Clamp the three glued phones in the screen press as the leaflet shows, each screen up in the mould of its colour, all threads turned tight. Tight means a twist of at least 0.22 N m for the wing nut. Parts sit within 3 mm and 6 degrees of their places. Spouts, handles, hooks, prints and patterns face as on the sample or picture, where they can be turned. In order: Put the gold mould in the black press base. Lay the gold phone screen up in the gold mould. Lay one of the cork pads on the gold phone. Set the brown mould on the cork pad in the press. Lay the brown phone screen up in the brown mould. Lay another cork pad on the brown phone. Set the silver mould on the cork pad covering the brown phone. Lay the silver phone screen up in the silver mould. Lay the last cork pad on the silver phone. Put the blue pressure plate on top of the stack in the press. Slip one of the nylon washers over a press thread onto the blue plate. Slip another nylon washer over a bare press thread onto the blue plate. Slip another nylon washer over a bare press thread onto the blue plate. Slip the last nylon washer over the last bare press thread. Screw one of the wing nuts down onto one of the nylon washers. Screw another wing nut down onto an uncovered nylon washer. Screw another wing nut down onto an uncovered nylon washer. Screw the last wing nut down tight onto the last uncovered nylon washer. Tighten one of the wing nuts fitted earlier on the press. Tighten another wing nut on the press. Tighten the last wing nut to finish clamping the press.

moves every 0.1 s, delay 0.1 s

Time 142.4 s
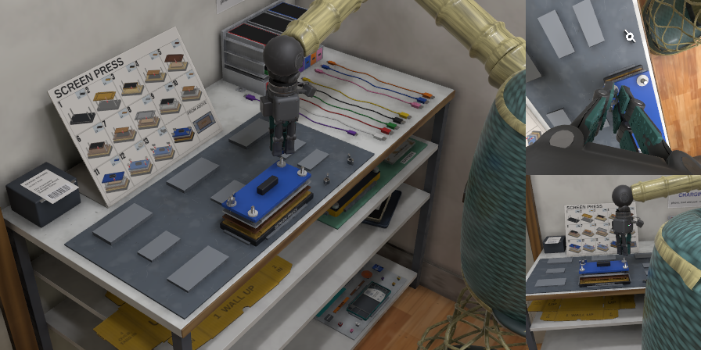C537 R509747609500600500525500403011e585673700

R500512500500499500500
R500510499
R500508499
R500506500500502500500e499506502
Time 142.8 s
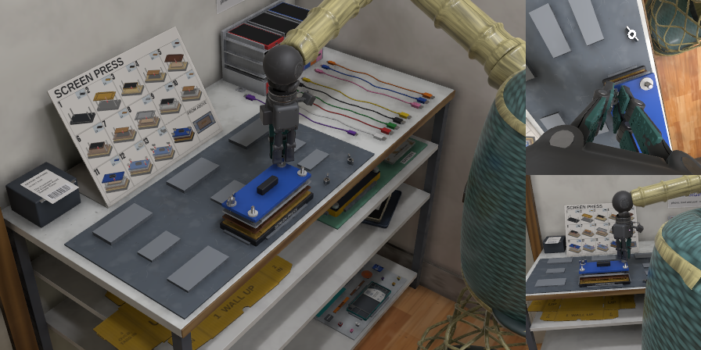C537 R509752609500600500526500403011e584674700

R500503500500512500500e500502501
R500502499500524500500
R500502499500537500500e501490496
R500502499500547500500
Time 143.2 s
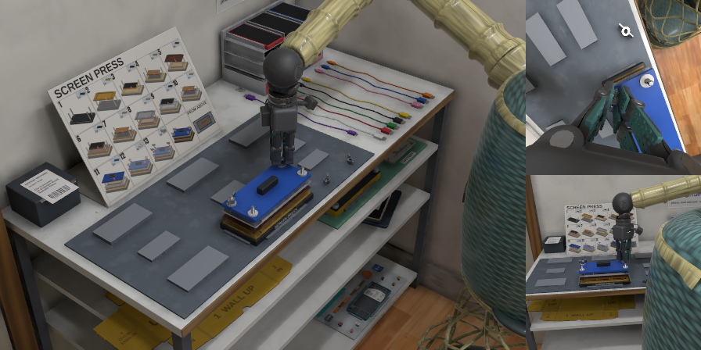C537 R509753609500600500492500400011e584672699

R500502500500552500500e503484494
R500502500500552500500e502486494
R500502500500552500500
R500502500500552500500e502483491
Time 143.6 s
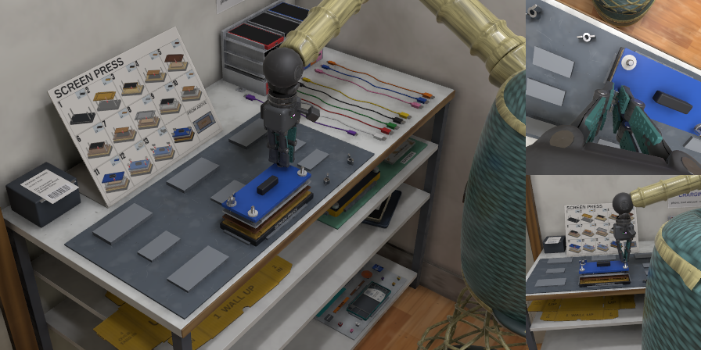C537 R509753609500600500431500428011e585665696

R500502500500552500500e502484491
R500502500500552500500e502483490
R500502500500553500500
R500502500500553500500e502479486
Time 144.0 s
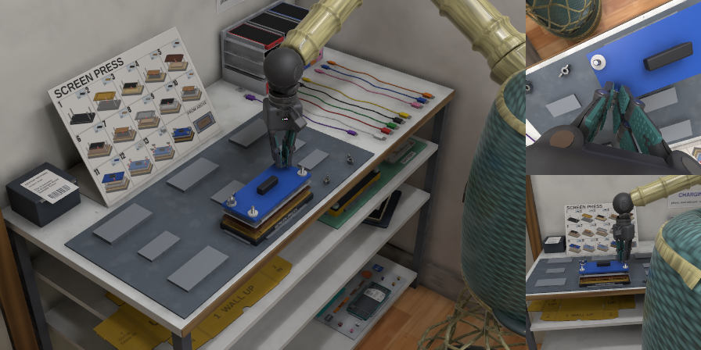C537 R509753609500600499400500498011e587657692

R500502500501554499500e502480487
R500502500500555499500
R500502500500555500500e503476482
R500501501501555500500e503476481
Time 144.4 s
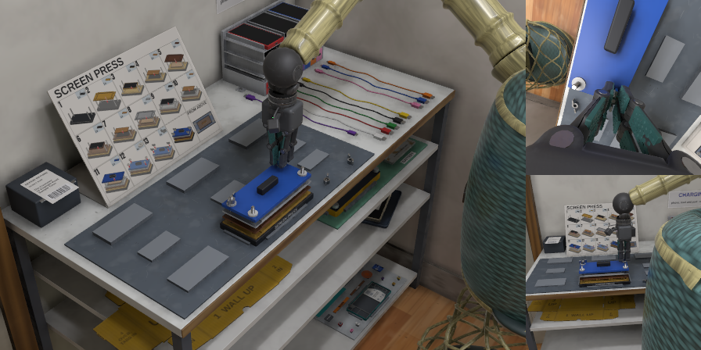C537 R509753609500600499438501579011e588647686

R500501501501555500500
R500501501501556500500e503474475
R500501501501557499500
R500501501500557499500e503472470
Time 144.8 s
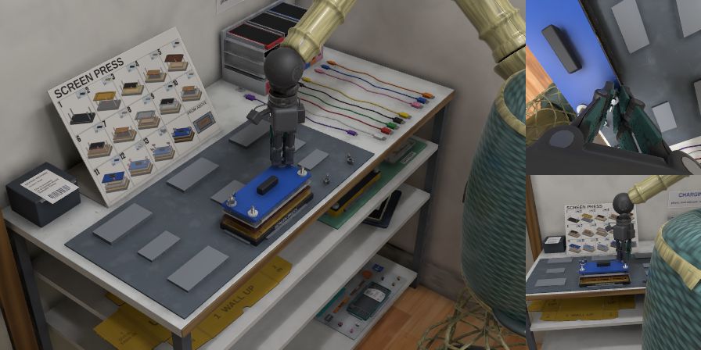C537 R509753609500600499507501600011e589636675

R500501501501557500500e503472467
R500501502501558500500
R500501502501558500500e503472459
R500501502501557500500
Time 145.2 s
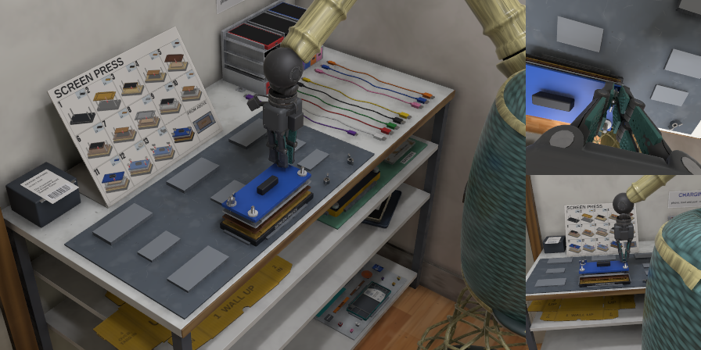C537 R509753608500600499581501559011e591624660

R500501502501557500500e503474453
R500500502501557500500
R500500503501556499500e502480450
R500500503502546499500
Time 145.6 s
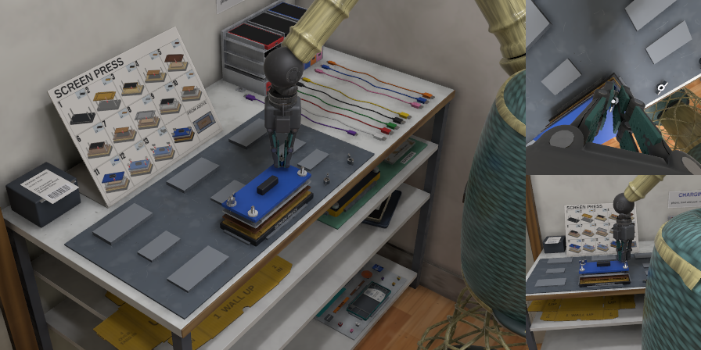C537 R509754608500600498597499477011e592615641

R500500503502533500500e500490467
R500500503502518500500
hold
R500500503501501500500
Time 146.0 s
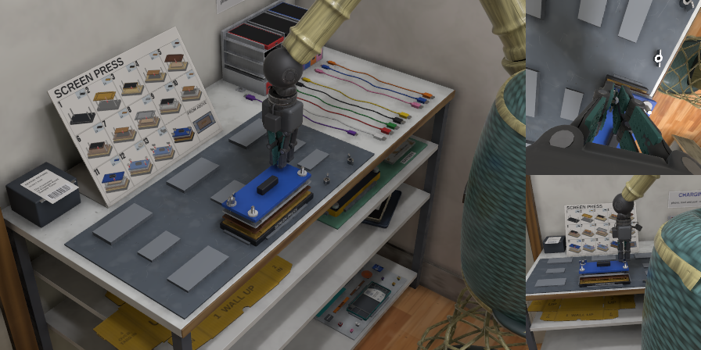C537 R509754608501600499580499440011e592612633

hold
R500500503501500500522
hold
hold
hold
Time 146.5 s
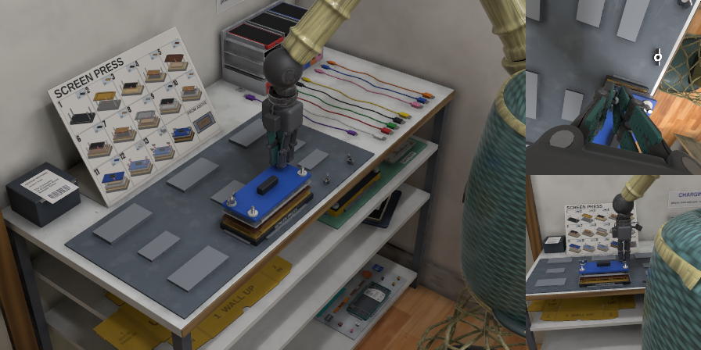C537 R509754608501600499579499439011e592612633

hold
hold
R500499499501498500500
R500496499500488500500
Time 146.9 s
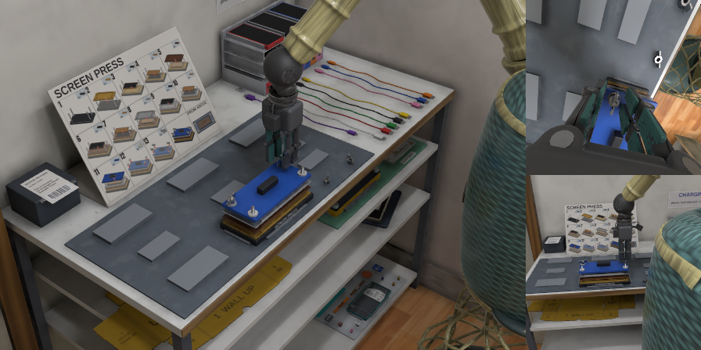C537 R509754609501600500580499440033e592612632

R500492500500476500500
R500489500500461500500e505509537
R500488499500448500500e504515549
R500493500500443499500e500520551
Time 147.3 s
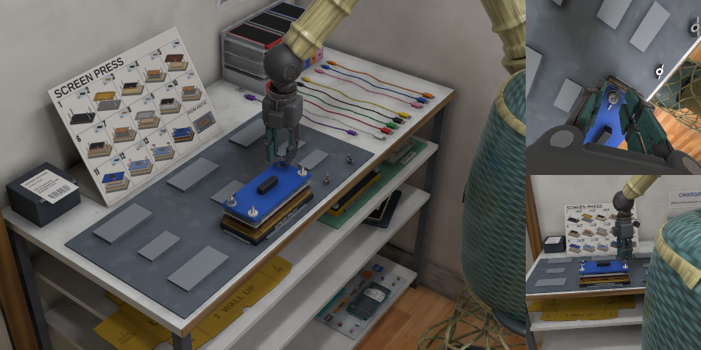C537 R509749609500600500600500492033e594615647

R500498500500442499500e496525548
R500501499500442500500
R500501499500442500500e495528541
R500500499500442499500
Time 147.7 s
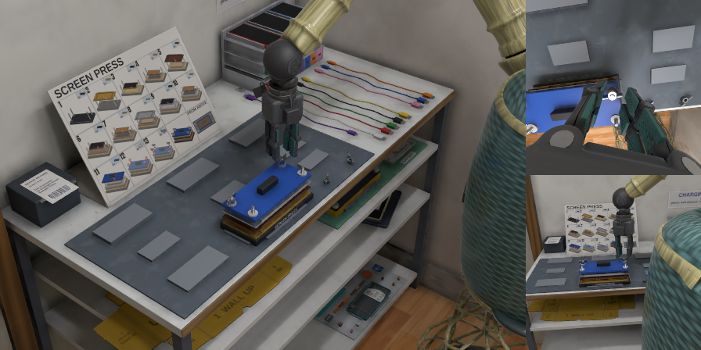C537 R509748609500600500568500573033e593626666

R499500499499441499500e495531536
R500500499499443500500e495531532
R501500499500444500500
R501501499500445500500e494527524
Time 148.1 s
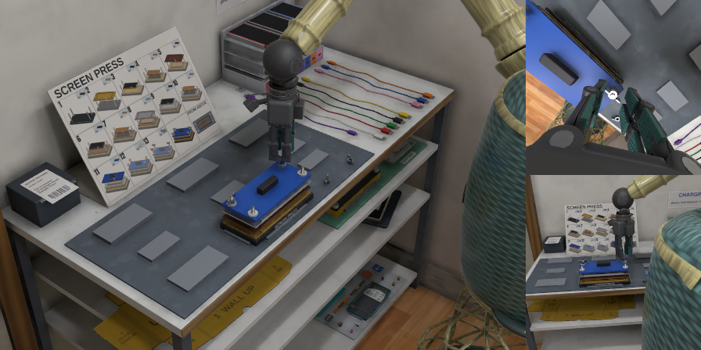C537 R509748609500600500498500600033e591639680

R500501499500446500500
R499501500500447500500e495526519
R500500499500447500500
R500500499500447500500e496524516
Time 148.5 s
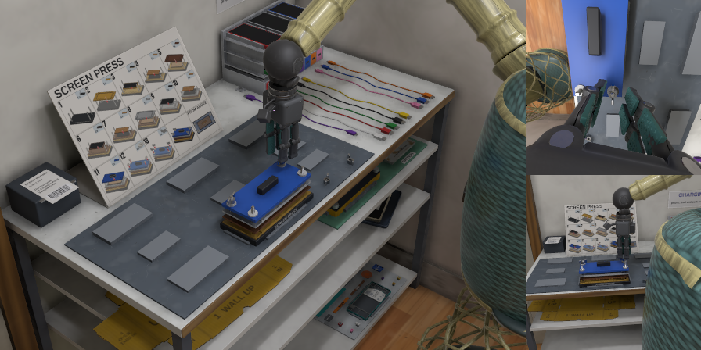C537 R509749609500600500419500559033e589650689

R500500499500446500500
R500500499500446499500e495523513
R500500499500447500500
R500500499500448500500e497520511
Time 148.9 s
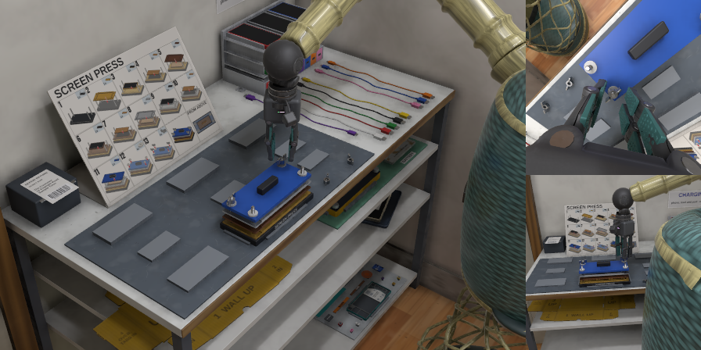C537 R509748609501600500400501491033e587660694

R501500499500448500500
R500500500500449500500e497519509
R500500500500449500500
R500501499500449500500e496517506
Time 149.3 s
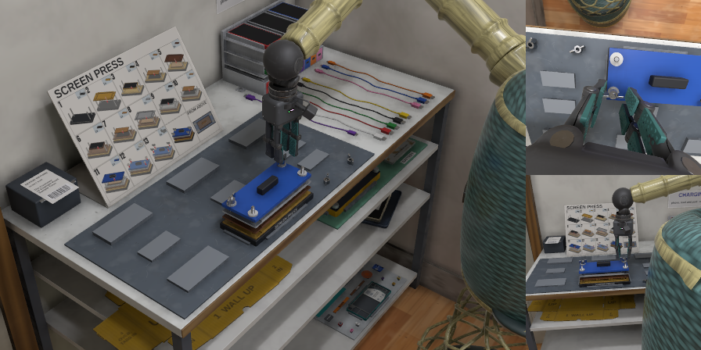C537 R509748609500600500437500422033e586668698

R500500499500450500500
R500500499500450500500e497517506
R500500500500449500500
R500501500500449500500e497516505
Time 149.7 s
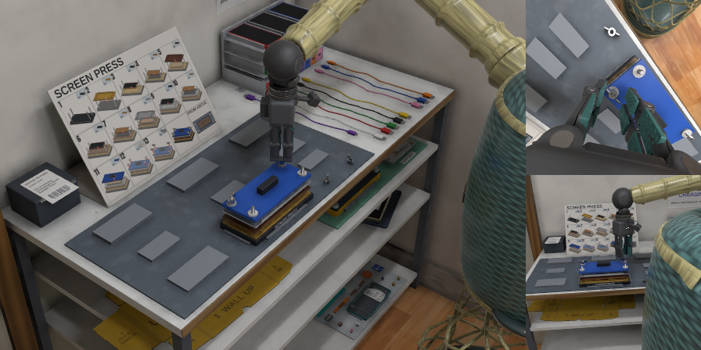C537 R509749609500600500509500400033e584675701

R500501499500451500500
R500505499500469500500e497512503
R500509500500491500484
R500508500500518500500
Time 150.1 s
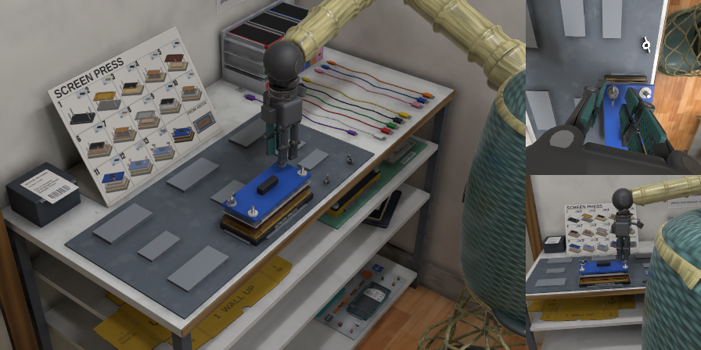C537 R509750609500600500561500421033e583680702

R500503500500539500500e501491497
R501500499500549500500
R501500499500551500500e502486495
R500499499500552500500
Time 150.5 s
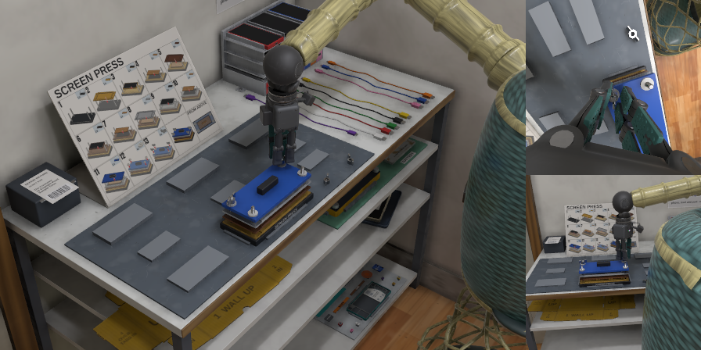C537 R509752609500600500507500400017e584675700

R500500499500551500500e502486495
R500499500500551500500
R500500500500551500500e502486494
R500500500500551500500
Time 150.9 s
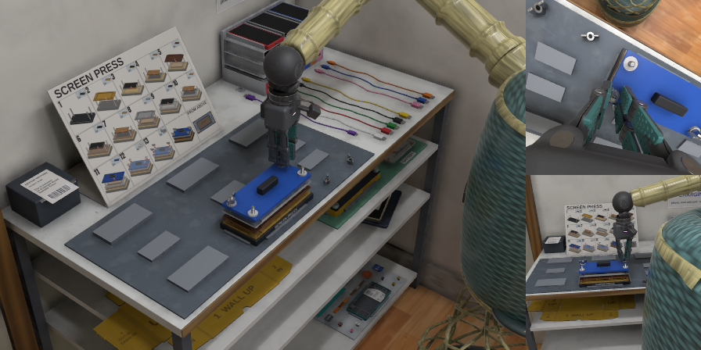C537 R509752609500600500435500424017e585668698

R500500500500552500500e503483492
R500499500500553500500
R500499500500554500500e503482491
R500499500500554500500
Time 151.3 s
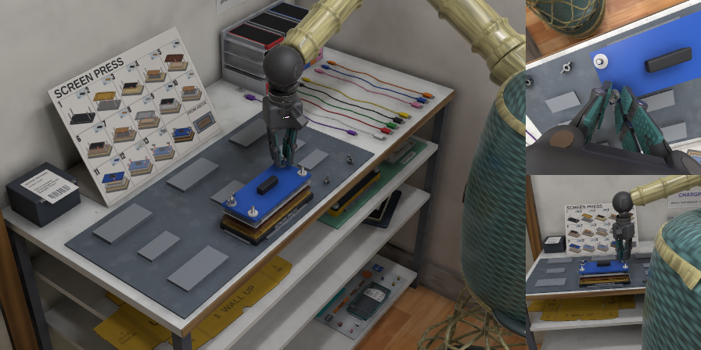C537 R509752609500600500400500494017e586660694

R500500500500553500500e503480488
R500500500500553500500
R500500500500553500500e503479486
R500499500501554500500
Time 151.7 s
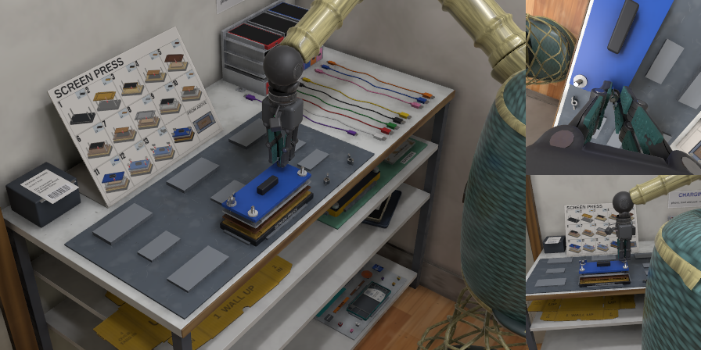C537 R509752609500600499427501568017e588651688

R500499500500553500500e503477483
R500499500500554500500e504478483
R500500501500555500500
R500500501501556500500e504473475
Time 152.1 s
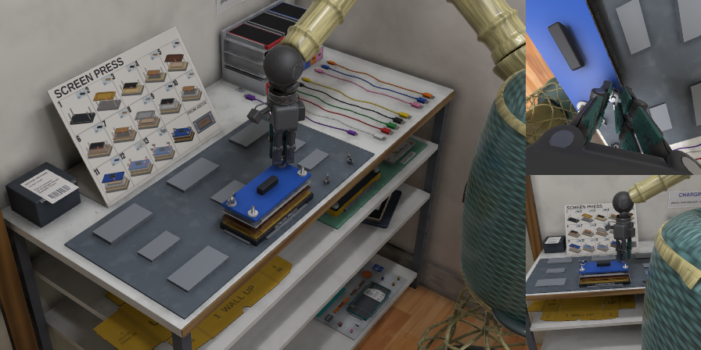C537 R509752609500600499510501599017e589640680

R500499500501557500500
R500499501500557500500e505472470
R500499501500557500500e505474468
R500499501500559500500
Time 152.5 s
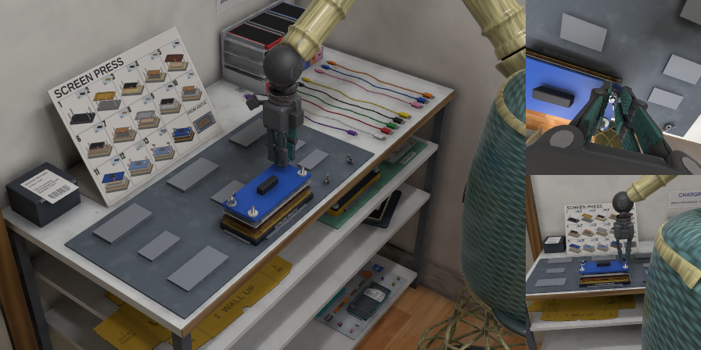C537 R509752609500600500576500565017e591628666

R500499500500559500500e504472458
R501499500501559500500e504474457
R500500501501558500500
R500500501500549500500e503481459
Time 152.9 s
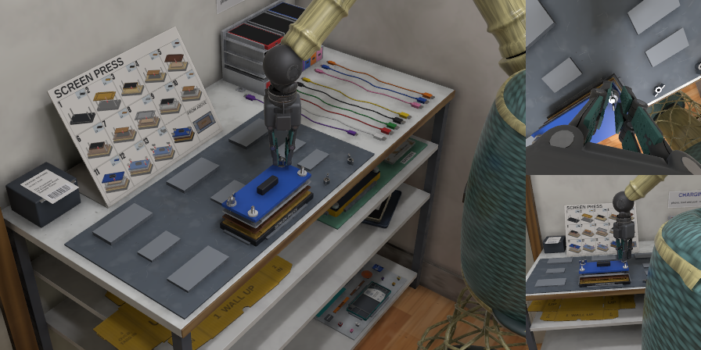C537 R509752609501600500598499481017e592616647

R499499500500536501500e502488471
R499499501500520501500
hold
R500500500501501500500
